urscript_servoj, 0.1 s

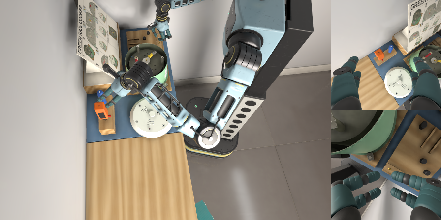R joints 21 33 -39 98 43 -88 76, 440 -174 890, 3 12 -99, 77 -63 -5, 19, tips 19 -17 109, 19 17 109, -19 17 109, -19 -17 109. L joints 16 53 7 118 61 -92 96, 508 349 1167, 55 -16 -82, -28 -96 0, 112, tips 19 66 131, 19 -66 131, -19 -66 131, -19 66 131. Torso joints 837. Base. Camera 237 772 1971, 7 -42 -90, -98 -20 2
servoj([0.3637, 0.5750, -0.6739, 1.7135, 0.7493, -1.5425, 1.3335]) # right
rq_move(213) # right
set_thumb([0.019, -0.017, 0.109]) # right
set_index([0.019, 0.017, 0.109]) # right
set_middle([-0.019, 0.017, 0.109]) # right
set_ring([-0.019, -0.017, 0.109]) # right
servoj([0.2837, 0.9283, 0.1143, 2.0586, 1.0697, -1.5989, 1.6703]) # left
rq_move(0) # left
set_thumb([0.019, 0.066, 0.131]) # left
set_index([0.019, -0.066, 0.131]) # left
set_middle([-0.019, -0.066, 0.131]) # left
set_ring([-0.019, 0.066, 0.131]) # left
set_torso([0.837])
set_base([0.000, 0.000, 0.0000])

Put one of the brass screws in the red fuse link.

servoj([0.3402, 0.5452, -0.7096, 1.6141, 0.6672, -1.4907, 1.3947]) # right
rq_move(214) # right
set_thumb([0.019, -0.016, 0.109]) # right
set_ring([-0.019, -0.018, 0.109]) # right
set_base([0.000, 0.000, 0.0001])
